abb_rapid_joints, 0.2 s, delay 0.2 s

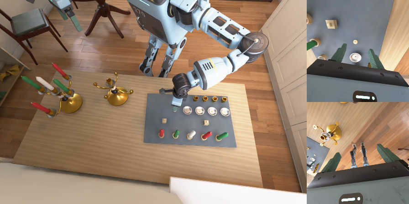R joints 125 21 -71 85 -79 114 -111, 489 -93 405, 0 0 -100, 0 -100 0, 110. L joints 86 92 -83 121 80 -73 -31, 341 463 91, 1 1 -100, -89 -46 -1, 66. Torso joints 443. Base. Camera 659 614 837, -29 -31 -91, -69 72 -3
T_ROB_R: MoveAbsJ [125.5,20.6,-70.8,85.3,-78.8,114.2,-110.8], vmax, fine, tool0;
T_ROB_R: g_MoveTo 110.0;
T_ROB_L: MoveAbsJ [86.2,91.5,-83.0,120.9,79.6,-73.1,-31.4], vmax, fine, tool0;
T_ROB_L: g_MoveTo 65.6;
Set_torso [442.8];
Set_base [0.0,0.0,0.0];

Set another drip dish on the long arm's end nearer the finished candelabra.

T_ROB_R: MoveAbsJ [125.7,20.6,-70.7,85.2,-78.7,114.3,-110.8], vmax, fine, tool0;
T_ROB_L: MoveAbsJ [87.7,97.9,-91.9,116.0,80.4,-64.8,-34.2], vmax, fine, tool0;
Set_torso [441.9];
Set_base [0.1,0.0,0.0];
